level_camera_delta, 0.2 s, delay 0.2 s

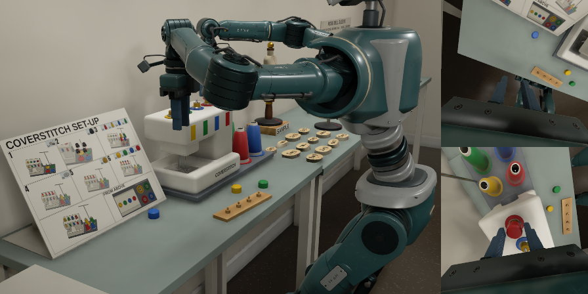R -42 322 1630, -1 100 0, 74 1 -67, 40. L -94 300 1163, 1 100 1, 38 -1 92, 30. Base. Camera 599, 0 30 96, 100 0 0

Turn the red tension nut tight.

R500500500501396499500 L500500500 B500500500
